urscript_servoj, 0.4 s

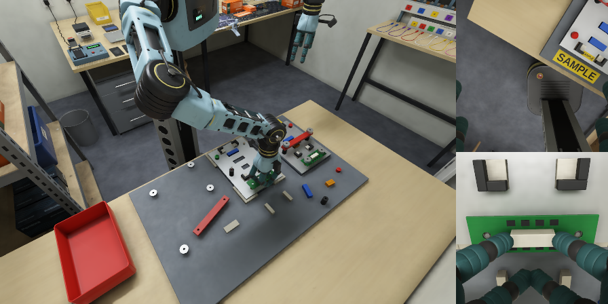R joints 68 49 -104 88 70 -58 -12, 472 -274 70, 7 -4 -100, 51 86 0, 30, tips 18 -22 130, 19 24 130, -19 4 130, -19 -7 130. L joints 96 52 -97 113 -87 87 -29, 436 183 315, 0 0 -100, 0 -100 0, 112, tips 19 66 131, 19 -66 131, -19 -66 131, -19 66 131. Torso joints 868. Base. Camera 550 -733 716, -29 60 -75, 91 42 -1
servoj([1.1835, 0.8597, -1.8211, 1.5286, 1.2154, -1.0064, -0.2157]) # right
rq_move(186) # right
set_thumb([0.018, -0.022, 0.130]) # right
set_index([0.019, 0.024, 0.130]) # right
set_middle([-0.019, 0.004, 0.130]) # right
set_ring([-0.019, -0.007, 0.130]) # right
servoj([1.6754, 0.9066, -1.6875, 1.9750, -1.5256, 1.5137, -0.5066]) # left
rq_move(0) # left
set_thumb([0.019, 0.066, 0.131]) # left
set_index([0.019, -0.066, 0.131]) # left
set_middle([-0.019, -0.066, 0.131]) # left
set_ring([-0.019, 0.066, 0.131]) # left
set_torso([0.868])
set_base([0.000, 0.000, 0.0000])

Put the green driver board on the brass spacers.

servoj([1.1643, 0.8416, -1.8231, 1.4991, 1.2095, -0.9872, -0.2180]) # right
rq_move(219) # right
set_thumb([0.018, -0.009, 0.126]) # right
set_index([0.019, 0.004, 0.124]) # right
set_middle([-0.019, -0.014, 0.120]) # right
set_ring([-0.019, 0.010, 0.121]) # right
